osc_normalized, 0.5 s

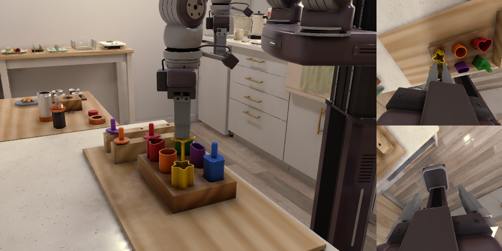R 284 -98 241, 0 0 -100, 0 -100 0, 94. L 405 448 168, 0 0 -100, -4 -100 0, 12. Base. Camera 406 1091 397, -2 -95 -32, -100 2 1

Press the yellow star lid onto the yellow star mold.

[0.000, 0.000, 0.000, 0.000, 0.000, 0.000, -1.00, 0.002, 0.006, -0.246, -0.002, -0.012, 0.014, 0.99, 0.000, 0.000, 0.000]
